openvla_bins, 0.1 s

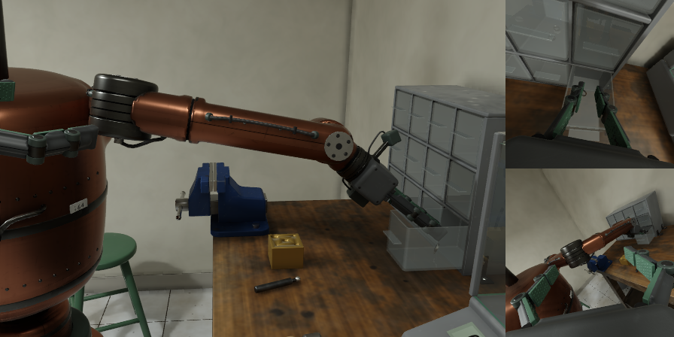R -237 -66 533, 50 -18 85, 82 41 -40, 138. L 335 107 853, 79 60 16, -2 29 -96, 27. Camera 426, 0 -96 -29

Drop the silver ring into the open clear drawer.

128 128 128 128 128 128 255 127 124 127 128 128 128 50
